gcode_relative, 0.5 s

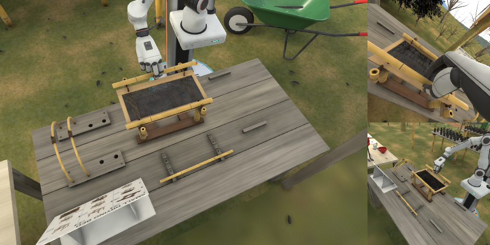R 414 -340 239, 6 1 -100, 99 8 7, 17, tips 22 47 176, 33 86 178, 9 86 178, -15 61 79, -31 60 72. Base. Camera 1233 -508 1189, -45 20 -87, 31 95 6

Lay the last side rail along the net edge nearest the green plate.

G91 G1 X-0.1 Y-0.7 Z-9.9 A-1.1 B-0.4 C-0.4 S2.4
